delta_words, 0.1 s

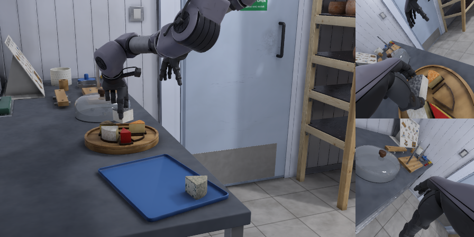R -25 317 1585, 0 100 0, -56 0 83, 96, tips 15 -12 123, 26 105 124, 5 106 125, -16 106 122, -40 102 103. L -182 366 1288, 2 100 -1, 2 -1 -100, 47, tips 15 -15 125, 23 -78 125, 5 -77 125, -12 -43 56, -28 -40 51. Base. Camera 466, 0 29 96, 100 0 0

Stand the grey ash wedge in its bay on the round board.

R near 1 tipaway 0 L left 5 up 1 away 36 ccw 1 close 15t501488499i499506499m500506499r500500500l500500500 B500500500
